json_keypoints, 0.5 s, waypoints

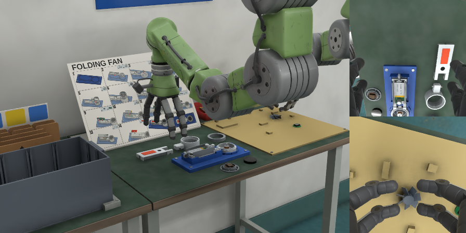R 510 -507 813, 0 0 -100, -100 -5 0, 23, tips 18 -19 130, 18 19 131, -18 20 131, -18 -19 130. L 506 88 909, 0 1 -100, 98 -21 0, 124, tips 19 69 148, 18 -71 147, -18 -72 148, -18 72 147. Base. Camera -369 913 1327, 68 -67 -31, -71 -70 -3
{"right": {"points": [510.2, -506.4, 933.5, 531.6, -505.7, 813.5, 488.9, -507.8, 813.5], "thumb": [18.4, -19.4, 130.5], "index": [18.4, 19.3, 130.6], "middle": [-18.4, 19.7, 130.6], "ring": [-18.4, -18.9, 130.3]}, "left": {"points": [505.5, 87.0, 1029.2, 576.2, 72.3, 909.4, 435.6, 103.1, 909.0], "thumb": [18.5, 69.2, 147.7], "index": [18.4, -70.7, 147.3], "middle": [-18.4, -71.6, 147.6], "ring": [-18.4, 71.5, 147.4]}, "base": [0.0, 0.0, 0.000]}

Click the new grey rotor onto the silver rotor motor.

{"right": {"points": [513.0, -505.5, 930.3, 529.1, -502.7, 810.3, 497.0, -508.5, 810.3], "thumb": [18.4, -14.2, 128.5], "index": [18.4, 11.3, 127.6], "middle": [-18.4, 11.7, 127.6], "ring": [-18.4, -11.9, 127.3]}, "left": {"points": [505.3, 86.8, 1029.4, 577.1, 71.9, 909.5, 434.4, 103.2, 909.2], "thumb": [18.4, 73.6, 146.5], "index": [18.4, -74.1, 146.9], "middle": [-18.4, -73.5, 147.4], "ring": [-18.4, 73.4, 147.2]}, "base": [0.3, -0.3, 0.000]}
